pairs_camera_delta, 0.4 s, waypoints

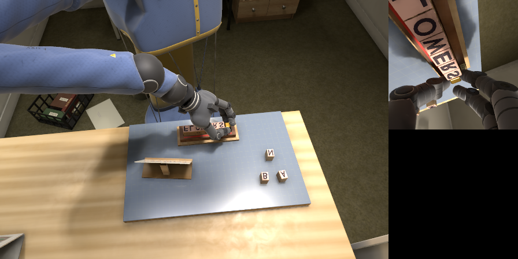R 108 -15 816, 63 34 70, 24 -94 24, 8, tips 0 -16 176, 15 19 179, -15 10 177. Camera 1572, -4 -52 -85

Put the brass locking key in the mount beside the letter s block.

position x=-2 y=+2 z=+4 rotation rx=+0.0 ry=-0.4 rz=-0.6 grip=-8 thumb thumb_x=+0 thumb_y=+6 thumb_z=-2 index index_x=+0 index_y=-9 index_z=-4 middle middle_x=+0 middle_y=-1 middle_z=-1
